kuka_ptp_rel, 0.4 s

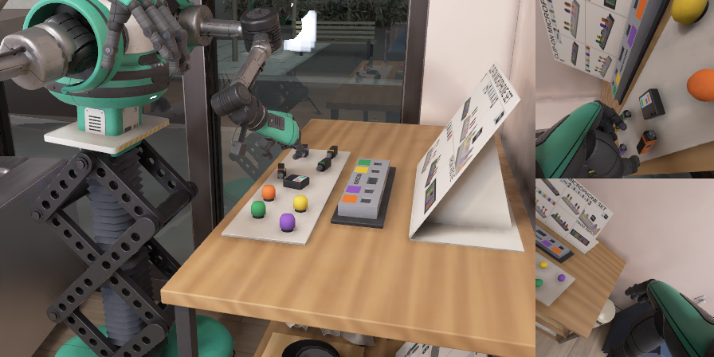R joints -36 77 87 111 90 -99 8, 349 -483 1198, 0 0 -100, 100 0 0, 96, tips 15 -12 123, 21 106 124, 4 106 125, -13 107 122, -28 104 102. L joints 97 -7 -109 84 -116 116 -92, 424 -10 921, -17 64 -75, -97 -26 1, 29, tips 15 -17 124, 15 -77 125, 6 -44 75, -10 -40 66, -21 -39 59. Torso joints 268. Base. Camera 742 -1196 1312, -27 90 -34, 96 28 -1

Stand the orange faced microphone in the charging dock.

R: PTP_REL {A1 -0.05, A2 -0.04, A3 -0.06, A4 0.08, A5 -0.03, A6 0.07, A7 0.03}
L: PTP_REL {A1 -3.91, A2 -0.11, A3 0.07, A4 -1.65, A5 -3.77, A6 -0.19, A7 -0.63}
L: GRIP(19.6)
L: SET_thumb({thumb_x 0.1, thumb_y -5.4, thumb_z 0.0})
L: SET_index({index_x 0.2, index_y 5.3, index_z 0.0})
